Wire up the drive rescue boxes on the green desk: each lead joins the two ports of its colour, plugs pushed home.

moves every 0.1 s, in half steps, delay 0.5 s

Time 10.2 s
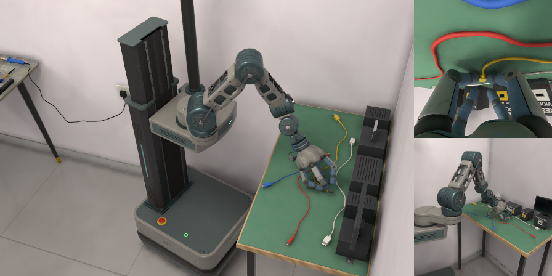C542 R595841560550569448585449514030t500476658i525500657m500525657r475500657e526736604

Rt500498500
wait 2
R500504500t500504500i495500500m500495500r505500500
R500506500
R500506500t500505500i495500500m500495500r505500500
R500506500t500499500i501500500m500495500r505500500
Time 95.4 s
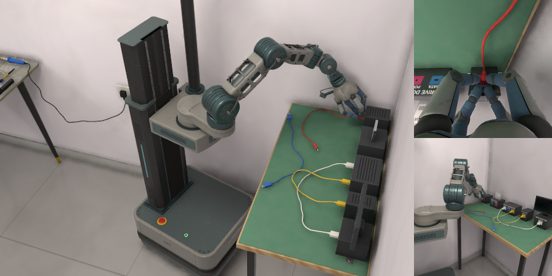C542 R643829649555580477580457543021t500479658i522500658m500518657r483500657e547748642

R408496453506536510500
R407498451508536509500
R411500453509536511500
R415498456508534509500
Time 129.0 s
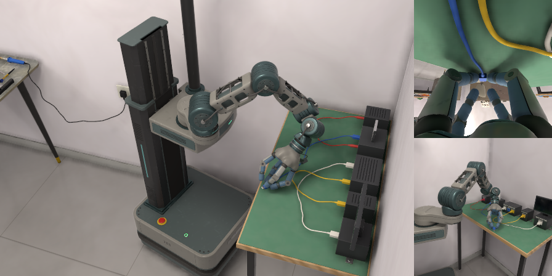C542 R541841565437569465491449414033t500474657i526500657m500526657r474500657e540750605

R499506498t500505500i496500500m500495500r505500500
R500506500t500499500i501500500m500495500r505500500
Rm500496500r505500500
R500506500t500504498i496500498m500497498r503500498
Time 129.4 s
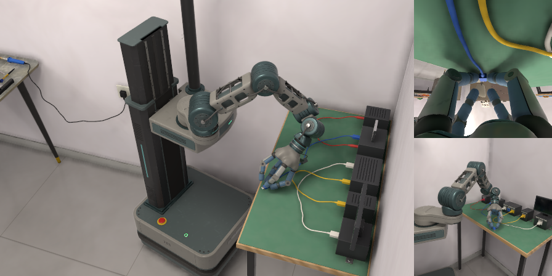C542 R541841565437569465491449414031t500475658i525500657m500525657r474500657e540750605

R500506500t500509497i488500496m500490495r510500495
Rt500514494i481500491m500484490r516500490
Rt500514493i480500490m500484491r515500491
Ri480500490m500490494r510500494
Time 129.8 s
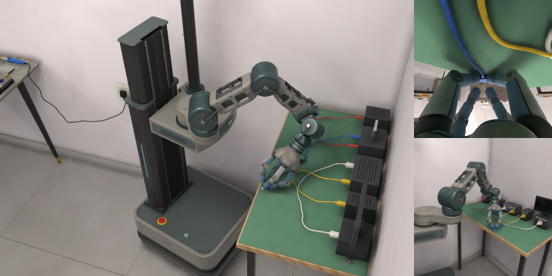C542 R541841565437569465491449415022t500478657i523500657m500519657r481500657e540751604

hold
R499498498t500518491i474500486m500486491r514500491
R500488500500496500500t500519490i473500485m500484490r515500490
R501472502500488500500t500516492i476500487m500487492r512500493
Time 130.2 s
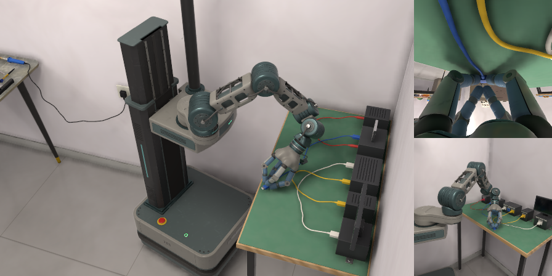C542 R542841565437569465491449415011t500480657i521500656m500510652r490500652e540751604

R505458501500480500500t500510496i484500493m500495498r504500498
R514452503500470500500t500508497i488500495m500499500r501500500
R521450504500458500500i487500494
R527450507500450500500
R534456505500444500500
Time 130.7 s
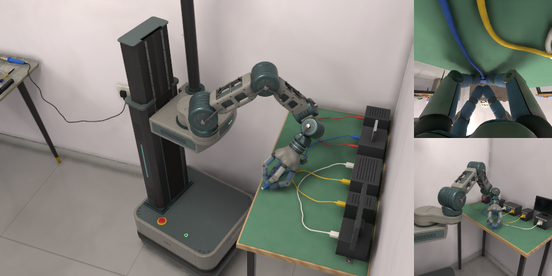C542 R542840565438569464493449414009t500481656i521500656m500509652r490500652e538749605

R539466507498442501500
R546476507498444501500
R552486508500444500500
R555494509500442500500t500509496i485500493m500496498r504500498
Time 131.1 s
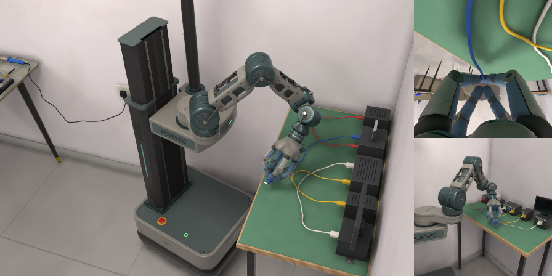C542 R544831565447570452510449415012t500480657i522500657m500510653r489500653e534742610

R555496509500442500500
R557496510500442500500t500511495i482500491m500493496r507500496e463490501
R559496509500442500500t500513493i479500489m500490494r510500494
R556496508500442500500t500515492i476501487m500488492r512500492
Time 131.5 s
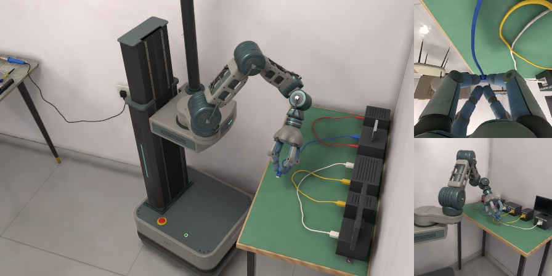C542 R555823566474569433548449429012t500480657i522500657m500511653r489500653e524734616

R556496508502442499500t500517491i474501485m500486490r514500491
R556496508502444499500t500518491i471501483m500484489r516500490
R556494508502444499500i471501483
R558496507500442500500i471501483
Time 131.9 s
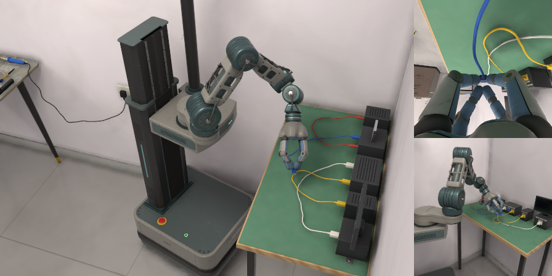C542 R568822568504569428574449455011t500480657i522500657m500510653r489500653e518731616

R557496505500442500500t500517491i471501483
R558496507502442499500
R555496506502444499500
R552496506502446499500
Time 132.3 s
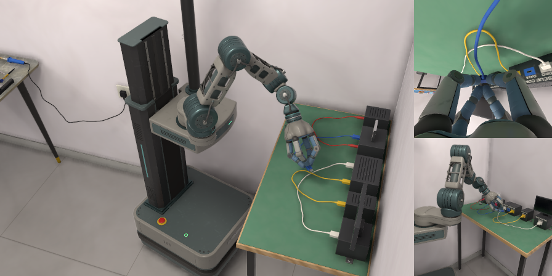C542 R581821570532570436586450489009t500481656i522500657m500509652r491500652e511728612

R544496504502454499500
R533496501502466499500
R519498500502478499500
R509500499t500515492i474501485m500488492r512500492
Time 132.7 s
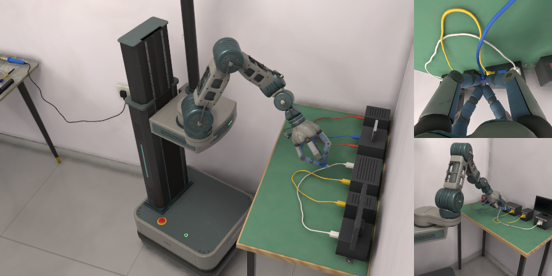C542 R594821572556570455583450525009t500481656i522500657m500509652r491500652e506727606

Rt500509496i482501491m500496497r504500497
Rt500506498i486502494m500499500r501500500
Ri486502493
Ri485502493m500498499
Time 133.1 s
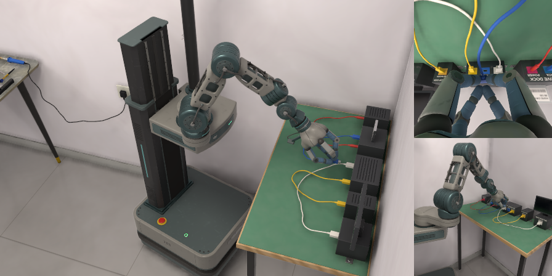C542 R602820574566570472573450547009t500481656i521500657m500509652r491500652e506727601

Rt500508496i485502493
Ri486502493r503500498
Ri486502493
Ri485502493
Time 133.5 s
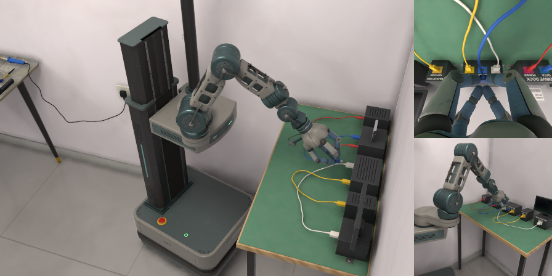C542 R603820574568569475570449549011t500480657i522500657m500510652r489500652e506728600

Ri485502493
Ri485502493
R505512497i485502493
R511526496i485502493
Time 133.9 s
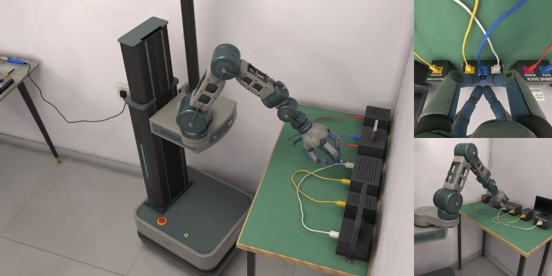C542 R603820574568569475571449549012t500480657i522500657m500511653r489500653e506728600

R521542492i485502493
R526548489500502500500i485502493
R526546489t500509496i484502492m500496498r504500498
R526532489t500511495i481502490m500493496r507500496
R523518491t500513494i478502488m500490494r510500494
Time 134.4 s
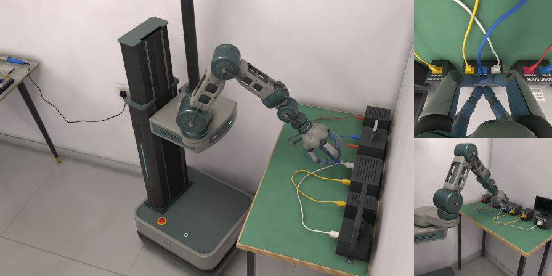C542 R604822573568569475570449549012t500480657i522500657m500511653r489500653e508729599

R519508493t500508497i486502493m500498499r502500499
R516500495i486502493
R513500494i486502493
R510500497i486502493
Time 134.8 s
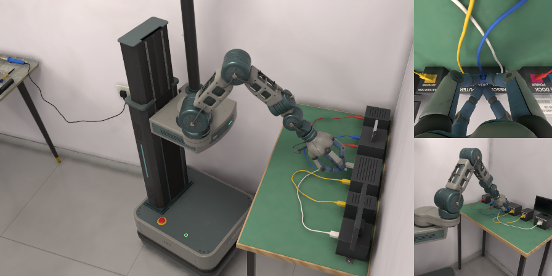C542 R609830572567570475571449549012t500480657i522500657m500511653r489500653e515733598

R511498498t500509496i484502493m500496498r504500498
Rt500511495i482502491m500493496r507500496
Rt500513493i479502489m500490494r510500494
Rt500515493i476502487m500488493r512500493
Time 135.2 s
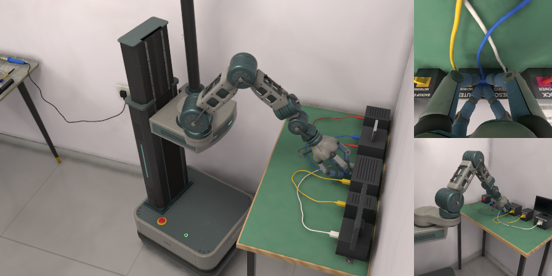C542 R613833570567570475571449549012t500479657i522500657m500511653r489500653e520736597

Rt500517492i474502485m500486491r514500491
Rt500518490i471502483m500484489r516500489
Ri471502483
R504498500t500518491i472502484
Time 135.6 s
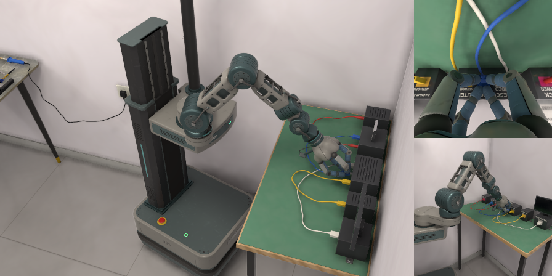C542 R613833569567570475571450549012t500480657i521500656m500510653r489500653e520736597

R501498502i471502483r515500490
R497500502i471502483
R495500503i471502483
R496500500t500515492i475502486m500488492r512500492
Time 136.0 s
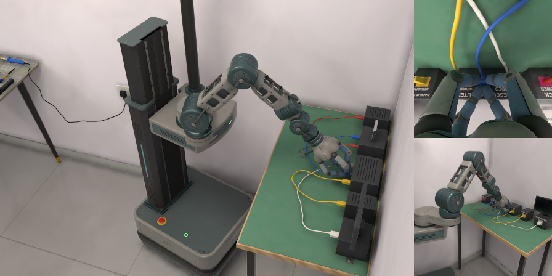C542 R613833569567570475571450549009t500480656i521500656m500509652r490500652e520736597

R502498496t500510496i483502492m500496498r504500498
R509500495t500507497i487502494m500499500r501500500
R510500497i486502494
R511498498t500509496i484502493m500496498r504500498
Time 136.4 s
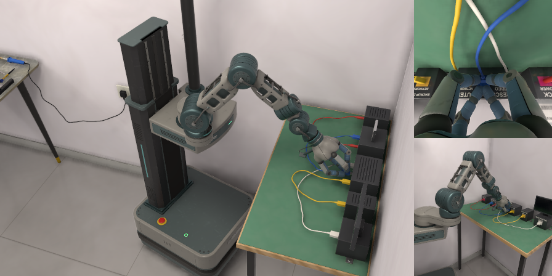C542 R613833570567570475571449549009t500480657i521500656m500509652r490500652e520736597

Rt500511495i482502491m500493496r507500496
R506500499t500513494i479502489m500490494r510500494
Rt500515493i476502487m500488493r512500493
Rt500517492i474502485m500486491r514500491
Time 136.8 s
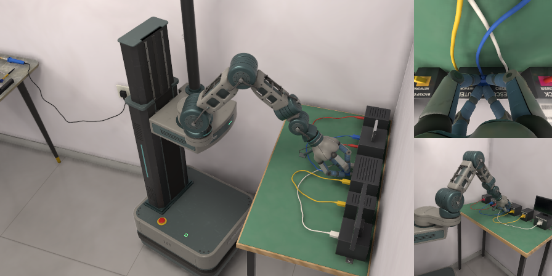C542 R614833569567570475571449549012t500480657i521500656m500510653r489500653e520736597

Rt500518490i471502483m500484489r516500489
Rt500521488i467502479m500480486r520500486
R508500498499500498500t500523487i464502476m500477483r523500483
R512500497498500497500i463502475m500477482
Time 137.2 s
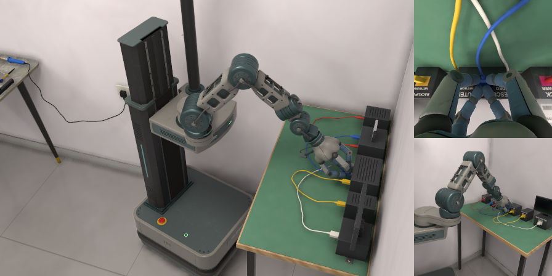C542 R614832569567570475571449549010t500480657i521500656m500509652r490500652e521736597

R516498495499500494500t501523487i463502475r523500483
R516498495498500492500i463502475e503512498
R516498495498500492500i463502475e503512498
R519498493i463502475e505512497
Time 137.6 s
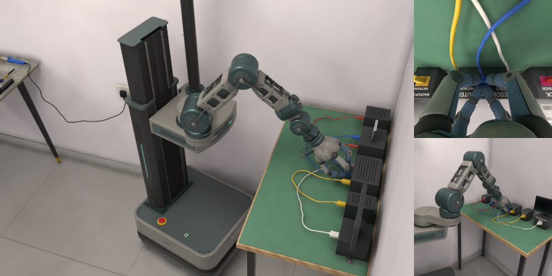C542 R614833569567570475571450549008t500481656i521500656m500508652r491500652e521736597

R519498493497500495500i463502475e509508499
Rt500524486i464500476
hold
hold
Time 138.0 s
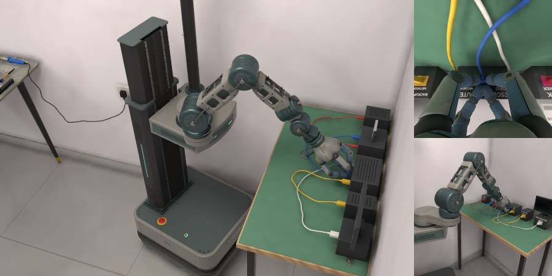C542 R615833569569568474570448549008t500481656i521500656m500508652r491500652e521738596

R511496495
R505496497
R499496498
R494496501
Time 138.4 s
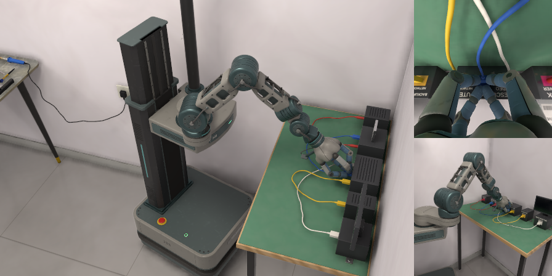C542 R615833569569567473570448549008t500481656i521500656m500508652r491500652e521738597

R494498501
hold
hold
R500498500
R502498499
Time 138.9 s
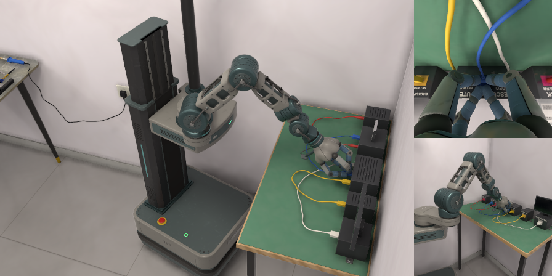C542 R615833569570566473569447550008t500481656i521500656m500508652r491500652e520737597

R503498498
hold
R502498499
hold
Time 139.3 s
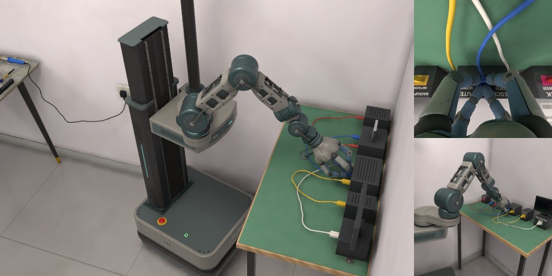C542 R615833569570566473569447550008t500481656i521500656m500508652r491500652e521738597

hold
Rt500489500i507500499
Rt500489499i506500499
Rt500490498i506500499
Rt500493500i507500500
Rt500500502i503500501
Rt500502503
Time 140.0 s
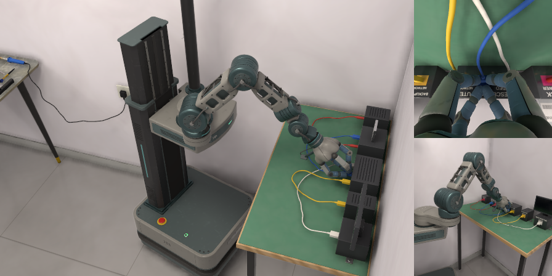C542 R615833569570566473569447550008t500481656i521500656m500508652r491500652e521738597

Ri499500502
hold
hold
hold
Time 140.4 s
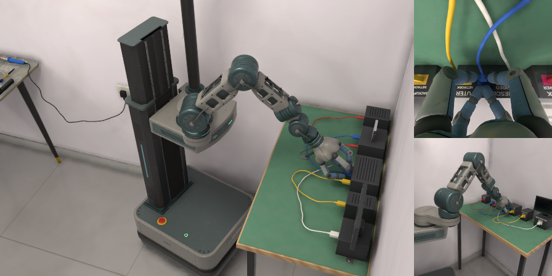C542 R615832569570566473569447550020t500469655i529500655m500508652r491500652e521738597

R489484505t500497500i503500500m500498497r502500497
R476468510t500494500i506500500m500528506r474500506
R457448517r474500506
R441438522
R431432525502500499500
